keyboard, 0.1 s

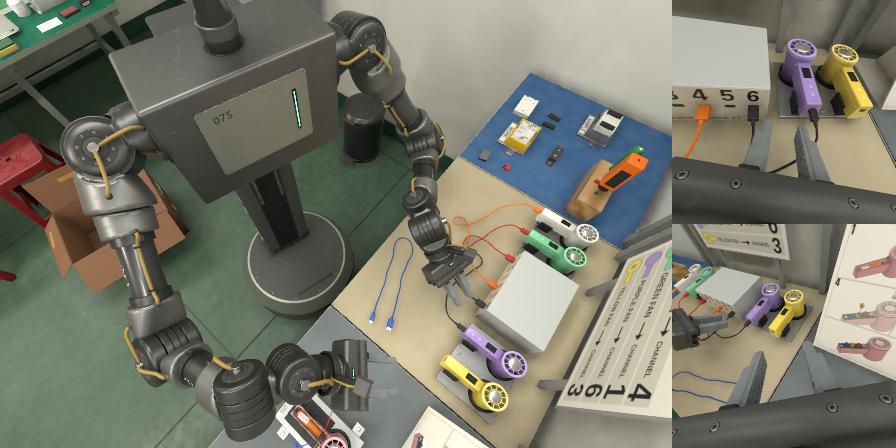R 87 673 11, 81 59 -1, -1 0 -100, 43. L 301 809 193, 47 58 -66, -81 1 -58, 27. Base. Camera 894, -2 89 45, 100 2 0

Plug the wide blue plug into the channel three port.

L> a15 s3 e6
